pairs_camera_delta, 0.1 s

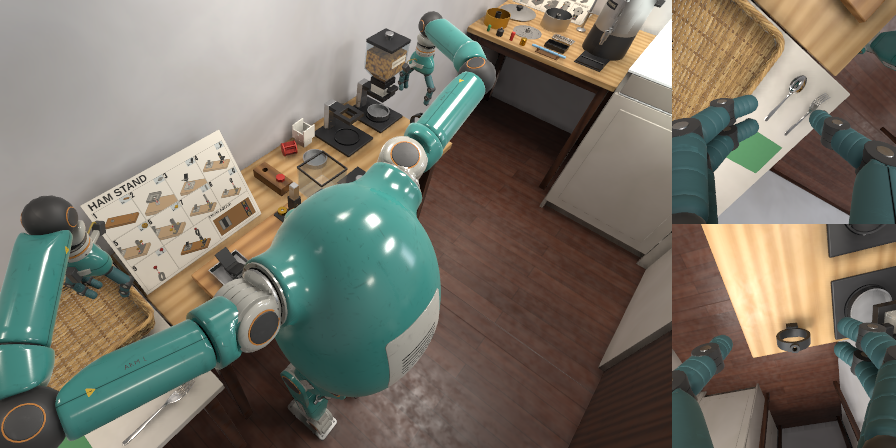R 270 -449 1406, -5 61 79, -62 -64 46, 90, tips 0 -54 146, 12 53 147, -12 53 147. L -461 134 834, -4 61 79, 99 10 -3, 44, tips 0 31 146, 12 -30 147, -12 -30 147. Base. Camera 1059, 4 -62 -79

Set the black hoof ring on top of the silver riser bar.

R: position x=+2 y=+0 z=+2 rotation rx=-0.1 ry=-0.1 rz=+0.0 grip=+1 thumb thumb_x=+0 thumb_y=+0 thumb_z=+0 index index_x=+0 index_y=+0 index_z=+0 middle middle_x=+0 middle_y=+0 middle_z=+0 | L: position x=+2 y=-2 z=+0 rotation rx=-0.1 ry=-0.1 rz=+0.1 grip=-1 thumb thumb_x=+0 thumb_y=+0 thumb_z=+0 index index_x=+0 index_y=+0 index_z=+0 middle middle_x=+0 middle_y=+0 middle_z=+0 | base forward=+0 left=-19 turn_left=+0.0
